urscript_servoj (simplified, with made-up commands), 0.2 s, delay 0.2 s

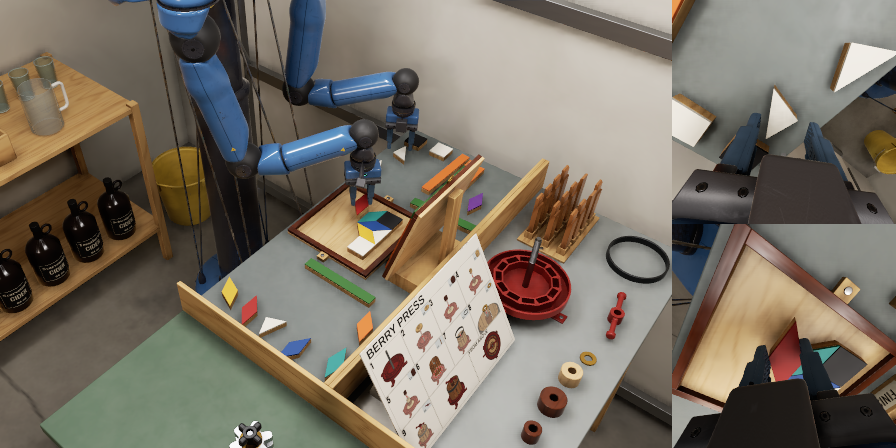R joints -43 7 103 0 -109 -92, 365 53 59, 0 0 -100, 71 71 0, 36. L joints 29 -16 124 0 -108 -88, 294 336 49, -1 0 -100, -85 -52 1, 53. Torso joints 744. Base. Camera 1226 -1112 1349, -46 56 -69, 77 64 0
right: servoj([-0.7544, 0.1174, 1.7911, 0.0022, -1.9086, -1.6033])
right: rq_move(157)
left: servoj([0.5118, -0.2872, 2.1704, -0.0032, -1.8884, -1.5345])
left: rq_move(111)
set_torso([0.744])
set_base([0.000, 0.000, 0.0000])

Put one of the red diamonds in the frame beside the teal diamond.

right: servoj([-0.7517, 0.1046, 1.7388, 0.0012, -1.8359, -1.6064])
right: rq_move(182)
left: servoj([0.5115, -0.3010, 2.1209, -0.0046, -1.8165, -1.5343])
